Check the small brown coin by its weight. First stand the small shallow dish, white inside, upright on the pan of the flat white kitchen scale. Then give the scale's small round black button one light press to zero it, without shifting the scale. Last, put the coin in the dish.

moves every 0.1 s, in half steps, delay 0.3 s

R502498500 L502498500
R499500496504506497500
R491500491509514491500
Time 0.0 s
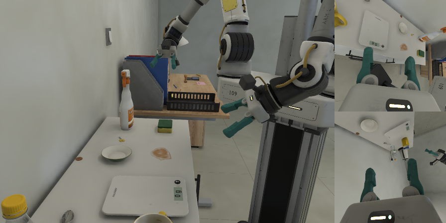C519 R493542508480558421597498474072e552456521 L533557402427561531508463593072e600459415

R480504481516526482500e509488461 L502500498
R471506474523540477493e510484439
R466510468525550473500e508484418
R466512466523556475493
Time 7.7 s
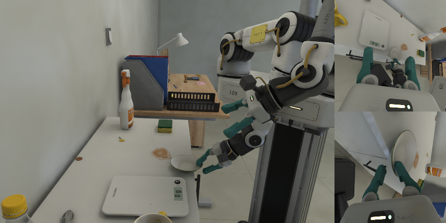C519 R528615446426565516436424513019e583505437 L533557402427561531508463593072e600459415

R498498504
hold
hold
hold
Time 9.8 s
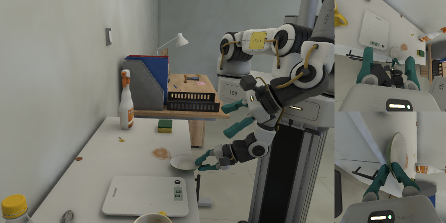C519 R525613446415549518452413510005e582510436 L533557402427561531508463593072e600459415

R420462426500474504500
R419474418500472504500
R422488414500470504500e485522490
R426502410500470504500
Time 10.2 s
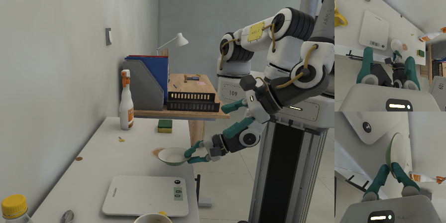C519 R513602438413549510452413506005e579501437 L533557402427561531508463593072e600459415

R440516416500472504500
R457530426500478502500
R479536445498486502500
R498532469
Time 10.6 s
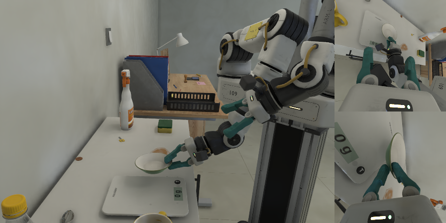C519 R496600419412546492454411495005e574507434 L533557402427561531508463593072e600459415

R507522489
hold
hold
hold
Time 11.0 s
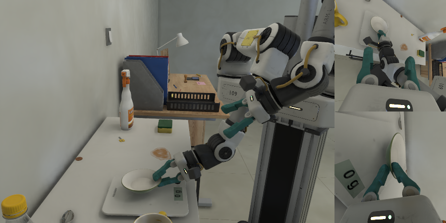C519 R492606409412545485455411492005e571513433 L533557402427561531508463593072e600459415

hold
R500500502
R500504502
R500508502
R502508502
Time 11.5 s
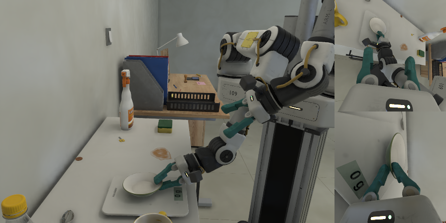C519 R492607409412546484455411492005e571514433 L533557402427561531508463593072e600459415

R502506502
R502506500
R502504502
R502498502
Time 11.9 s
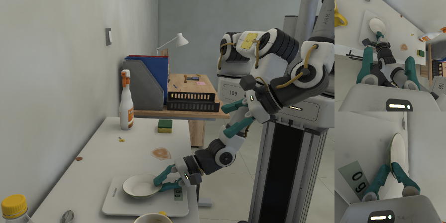C519 R492609409412546485455411492005e570515433 L533557402427561531508463593072e600459415

hold
hold
hold
hold
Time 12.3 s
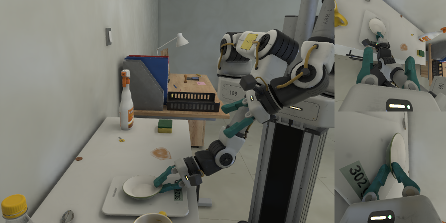C519 R492610409412545484455411492005e570516433 L533557402427561531508463593072e600459415

hold
R498494502504500486510 L514496482
R494490499505500472521 L531494459
R492490499507500463500 L544492439
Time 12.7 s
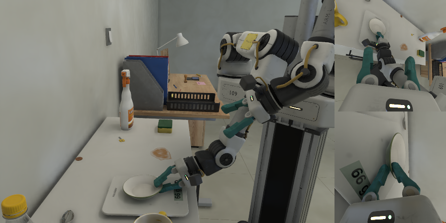C519 R492610409412545484455411492005e570516433 L533557402427561531508463593072e600459415

R490492499505500458531 L549492429
R488496501507500457500 L547492431
R486498502507500457539 L542492441
R486502502507500457500 L532492456
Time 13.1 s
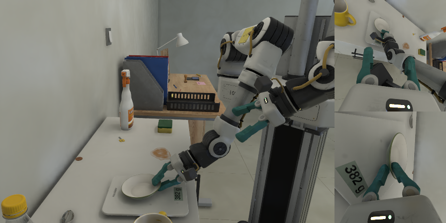C519 R491608409422561486440421489006e566509433 L540556393427561531509463593072e602459414

R488502501505500458500 L524494469
R496504501504500466500 L512496485
R502502502503498476500
R514498504502498486500
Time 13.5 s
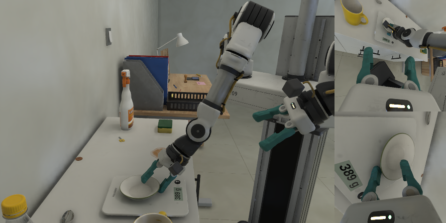C519 R489608408443581491420442486044e554499436 L547555382427561531509463593072e603460410

R521494507
R525488507
R523480507
R516484504 L502498502
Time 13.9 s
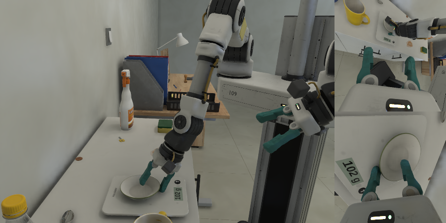C519 R490609408455589492412455484045e537494442 L548555380427561531508463593072e603460409

hold
hold
hold
hold
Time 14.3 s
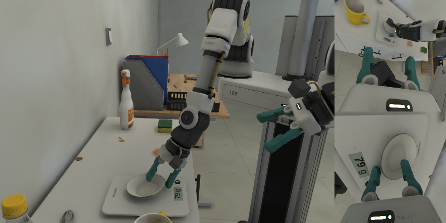C519 R494606409455589492412455484045e539490443 L548555380427561531509463593072e603460409

hold
hold
L501496504
hold
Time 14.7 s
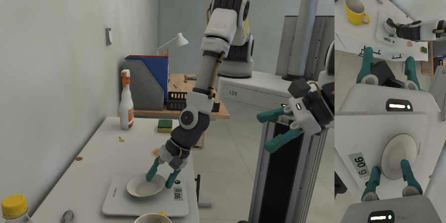C519 R493606409455589492412455484045e539490443 L548555380427561531508463593072e603460409

hold
hold
R507490507499498506500
R514484514497496510462
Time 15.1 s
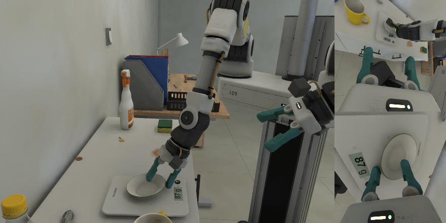C519 R493606409455589492412455484045e539491443 L548554380427561531508463593072e604460409

R527484524496494516500
R536490535496494520500e604506476
R540494539497494522500e558500491
R539506541495494522500e510498499
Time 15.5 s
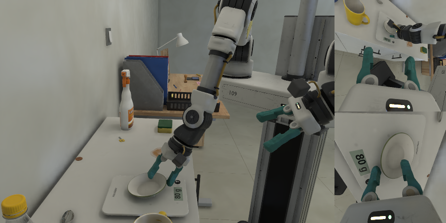C519 R495604411452587490415451483045e544490442 L548555380427561531508463593072e604460409

R538518539496494520463
R529522528496494514500
R516518514
hold
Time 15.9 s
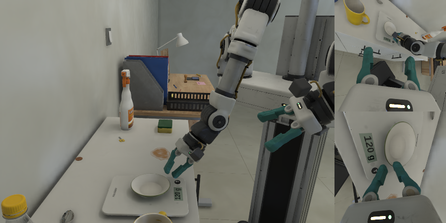C519 R503604418441579485423439481001e557489439 L549554380427561531509463593072e604460409

R502504502
R500500502
hold
hold
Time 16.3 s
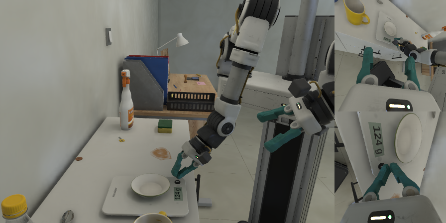C519 R505607420438576483426435480000e557492438 L549555380427561531508463593072e604460409

R502498502
hold
R502498502
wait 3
R500502502
R500506502
